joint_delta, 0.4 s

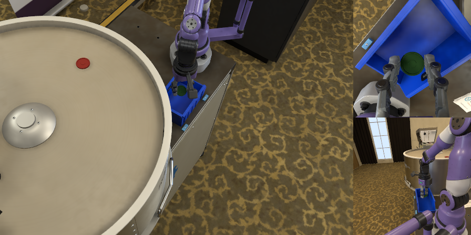R joints 22 -6 138 0 48 -26, 188 -76 83, 0 0 -100, 7 -100 0, 34. Camera 730 -256 917, -47 15 -87, 20 98 6

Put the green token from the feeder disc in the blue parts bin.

R499612541501344500466
